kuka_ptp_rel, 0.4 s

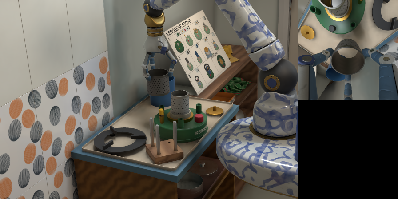R joints 4 31 -16 88 9 62 -39, 544 -141 984, 1 -1 -100, 96 27 0, 78, tips 0 -48 146, 39 23 146, -41 23 146. Torso joints 521. Base. Camera -292 1380 1610, 46 -80 -39, -88 -48 -6

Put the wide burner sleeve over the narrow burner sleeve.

PTP_REL {A1 -4.87, A2 -14.21, A3 -0.70, A4 11.21, A5 -4.11, A6 2.46, A7 4.74}
GRIP(62.6)
